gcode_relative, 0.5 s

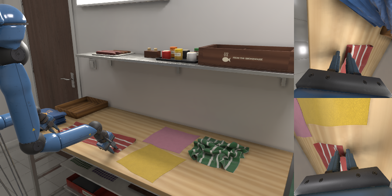R 537 -255 29, 57 0 -82, -82 3 -57, 22. L 529 250 29, 57 0 -82, 82 -3 57, 22. Base. Camera -386 -1086 724, 80 51 -30, 53 -84 -2

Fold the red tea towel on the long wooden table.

T1 G91 G1 X-25.9 Y0.9 Z11.1 A0.3 B6.0 C0.0 S26.7
T2 G91 G1 X-20.0 Y-0.2 Z11.3 A0.0 B6.1 C0.0 S27.1
